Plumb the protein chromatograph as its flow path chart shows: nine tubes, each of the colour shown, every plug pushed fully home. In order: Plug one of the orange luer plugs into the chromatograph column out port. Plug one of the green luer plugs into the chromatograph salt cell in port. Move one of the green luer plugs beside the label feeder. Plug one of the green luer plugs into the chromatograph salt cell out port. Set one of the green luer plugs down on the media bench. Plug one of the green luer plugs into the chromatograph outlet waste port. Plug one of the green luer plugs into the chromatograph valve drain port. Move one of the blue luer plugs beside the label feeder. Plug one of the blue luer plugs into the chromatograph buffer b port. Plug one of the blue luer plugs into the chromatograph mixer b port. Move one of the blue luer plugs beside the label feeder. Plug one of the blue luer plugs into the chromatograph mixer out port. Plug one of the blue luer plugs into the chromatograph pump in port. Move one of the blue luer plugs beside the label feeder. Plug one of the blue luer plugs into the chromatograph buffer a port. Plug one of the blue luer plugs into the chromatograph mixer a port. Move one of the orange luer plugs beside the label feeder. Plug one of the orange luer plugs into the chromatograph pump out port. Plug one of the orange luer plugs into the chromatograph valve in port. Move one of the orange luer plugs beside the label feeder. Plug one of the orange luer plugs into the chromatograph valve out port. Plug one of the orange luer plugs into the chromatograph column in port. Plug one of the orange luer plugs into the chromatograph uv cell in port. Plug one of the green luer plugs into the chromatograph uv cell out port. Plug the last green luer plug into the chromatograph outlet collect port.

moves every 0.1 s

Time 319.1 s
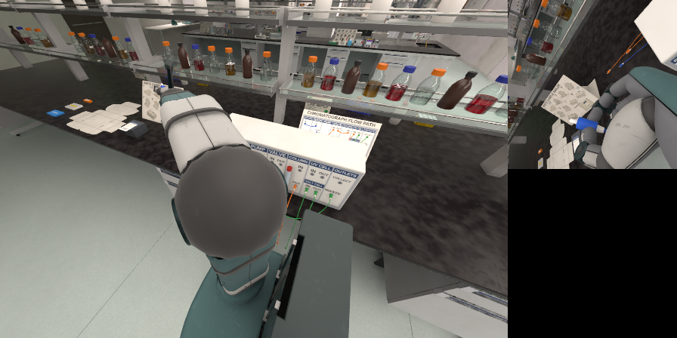C545 R422556400414495550539557573001t517535606i520557608m507545563e497532274 E434546

R517505499488505499500
R519506500485506499500
R521507501484507499500t502509495
R523507500484508499500t503511494i501490494
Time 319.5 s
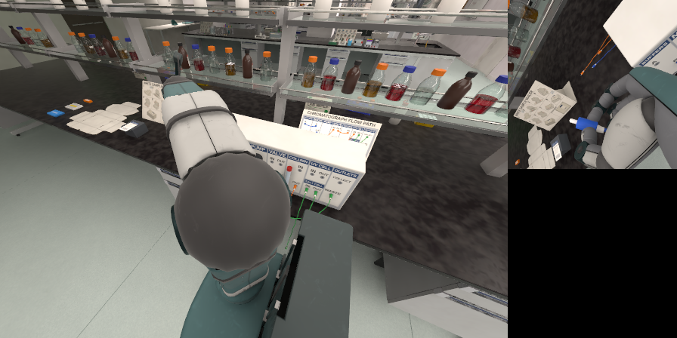C545 R431559400419507558545570555001t518535606i520557608m507545563e497532272 E434546

R525507498484508499500t503513493i501488493
R526507495484509499500t503515492i502487492
R526507493484509499500t502516491i501485490
R527507493484509499500t502518490i501484489
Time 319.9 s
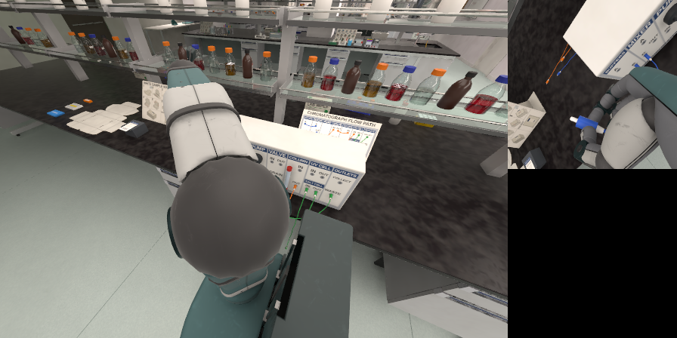C545 R442563398426522564551580531000t519535606i518557608m507545563e497532271 E434546

R527507493484510499500
R527507493485510499500i503484489
R527508491485510499500
R527508490485511499500
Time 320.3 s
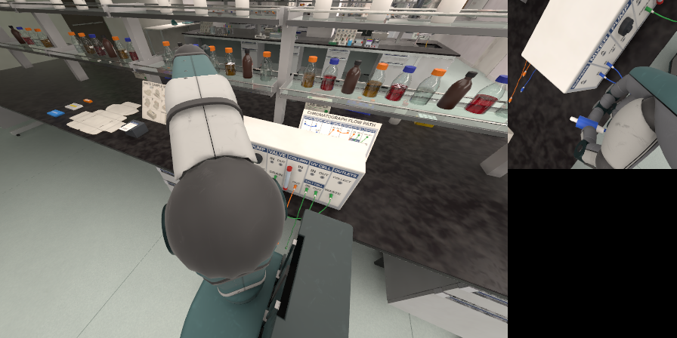C545 R453566395436538567555584505000t518536606i519557608m507545563e496532271 E434546

R527509489485511500500
R526512489486511499500
R525523489487510499500
R522534490490509500500
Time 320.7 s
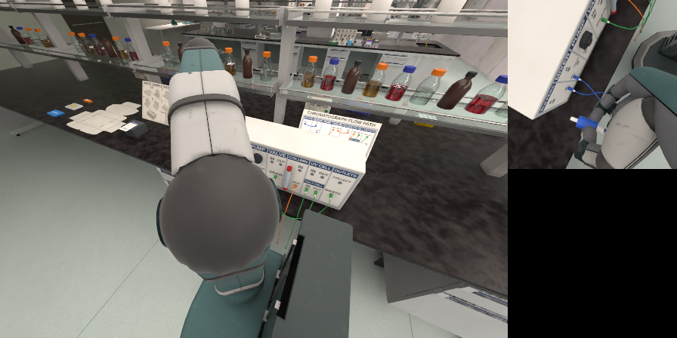C545 R464573390447552567554582479000t518536606i519557608m507545563e495532272 E434546

R514544493495506500500
R507550496
R504553498501501500500
R504554500503501500500
